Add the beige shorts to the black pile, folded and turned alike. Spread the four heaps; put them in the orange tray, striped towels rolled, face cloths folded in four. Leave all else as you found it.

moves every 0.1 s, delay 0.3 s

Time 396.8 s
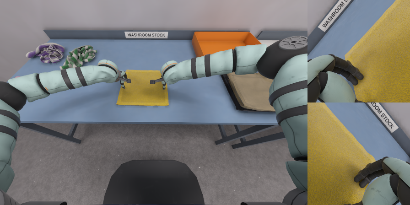C558 R514617352500600500500500600042t513512604i518567606m503567605e576539301 L456617353500600500500500400042t513488604i518433605m503433605e395559287 E500546

Rt500506500i500495500m500495500 Lt500495500i500505500m500505500
hold
Rt500505500i500494500m500495500 Lt500495500i500506500m500505500
Rt500504500i500494500m500495500 Lt500496500i500505500m500505500
Rt500504500i500494500 Lt500496500i500505500m500505500
Rt500504500i500494500m500496500 Lt500496500i500505500m500505500
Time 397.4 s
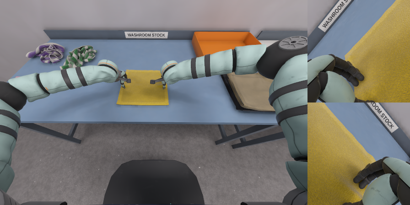C558 R514617352500600500500500600036t513516605i518564606m503563605e575539301 L456617354500600500500500400036t513485604i518437605m503437605e395559287 E500546

Rt500504500i500494500m500496501 Lt500496500i500505500m500505500
Rt500505500i500494500m500496501 Lt500496500i500505500m500505500
Rt500505500i500494500m500496501 Lt500495500i500505500m500505500
Rt500505500i500493500m500495500 L500501499t500495500i500505500m500505500
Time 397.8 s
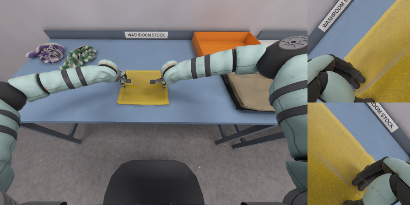C558 R514617352500600500500500600027t513519605i518558606m503558605e575539301 L456617354500600500500500400027t513482604i518442605m503442605e395559287 E500546

Rt500505500i500493500m500495500 Lt500495500i500505500m500505500
Rt500505500i500493500m500495500 Lt500495500i500506500m500505500
R500501499t500506500i500492499m500495500 Lt500495500i500506500m500505500
Rt500506499i500492498m500495500e496499501 Lt500494500i500506500m500505500
